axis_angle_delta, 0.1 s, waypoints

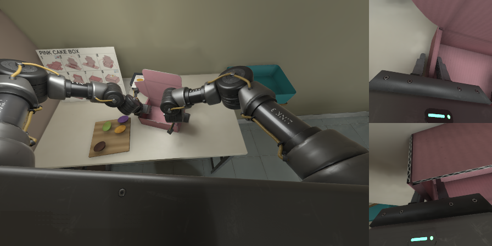R 527 40 29, 49 -10 -87, 21 98 0, 27. L 573 254 31, 51 -10 -85, -20 -98 -1, 27. Base. Head 3 60. Camera 111 1 683, 50 3 -87, 5 -100 0

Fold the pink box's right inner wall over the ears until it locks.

right position: 0.5 0.0 1.3; rotation: -0.14 -0.97 -0.18 3.0; gripper: 3.4
left position: 0.3 0.0 0.7; rotation: -0.29 -0.96 -0.01 2.8; gripper: 3.4
base: 0.0 0.0 0.0
head: -0.3 -0.4
